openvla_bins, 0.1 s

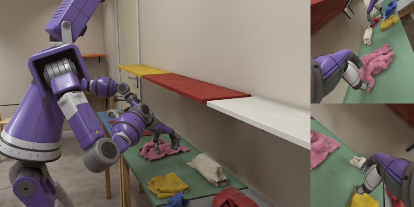R 46 197 1326, 13 96 26, 89 -23 40, 58, tips 15 10 124, 21 83 126, 4 83 126, -13 83 121. L -66 107 1690, 20 94 27, -79 -1 61, 54, tips 15 -12 124, 21 -81 125, 4 -81 126, -13 -82 121. Base. Camera 605, -2 -98 -22

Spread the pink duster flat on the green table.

124 128 139 129 137 132 155 128 128 128 128 128 128 128 128 128 128 128 128 128 128 128 128 128 128 144 128 128 128 128 128 128 128 128 128 128 128 128 128 128 128
